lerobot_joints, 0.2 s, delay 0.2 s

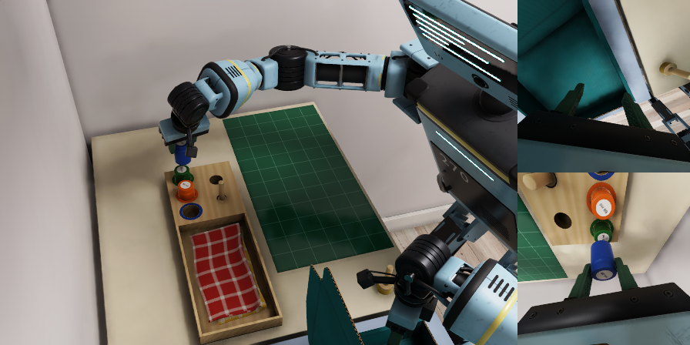R joints 114 43 -76 64 58 -105 105, 628 -468 148, 1 -41 -91, 100 0 1, 41. L joints 119 47 -85 117 92 -94 -164, 451 196 131, 1 0 -100, -81 -59 -1, 69. Torso joints 382. Base. Camera 946 557 1066, -34 -64 -69, -89 46 1
{"right_j1.pos": 113.9, "right_j2.pos": 43.3, "right_j3.pos": -75.6, "right_j4.pos": 64.2, "right_j5.pos": 58.3, "right_j6.pos": -105.3, "right_j7.pos": 104.9, "right_grip.pos": 37, "left_j1.pos": 118.6, "left_j2.pos": 47.0, "left_j3.pos": -84.9, "left_j4.pos": 117.1, "left_j5.pos": 91.6, "left_j6.pos": -94.0, "left_j7.pos": -164.0, "left_grip.pos": 63, "t1.pos": 381.8, "forward.pos": 0.0, "left.pos": 0.0, "turn_left.pos": 0.0}

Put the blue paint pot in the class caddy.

{"right_j1.pos": 114.0, "right_j2.pos": 31.9, "right_j3.pos": -75.9, "right_j4.pos": 60.3, "right_j5.pos": 57.9, "right_j6.pos": -107.7, "right_j7.pos": 110.2, "right_grip.pos": 28, "left_j1.pos": 118.4, "left_j2.pos": 47.0, "left_j3.pos": -85.0, "left_j4.pos": 117.2, "left_j5.pos": 91.5, "left_j6.pos": -93.9, "left_j7.pos": -164.0, "left_grip.pos": 63, "t1.pos": 382.4, "forward.pos": 0.2, "left.pos": -0.3, "turn_left.pos": 0.0}
